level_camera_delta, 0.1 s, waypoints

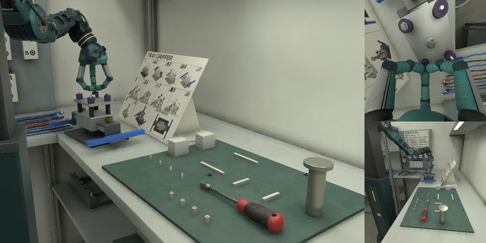R -298 211 1203, 0 100 1, -98 0 20, 5, tips 0 -11 136, 10 6 136, -9 5 136. Base. Camera 361, 0 26 97, 100 0 0

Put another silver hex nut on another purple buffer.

R500503500499554500495t500504498i494496496m506497496 B500500500
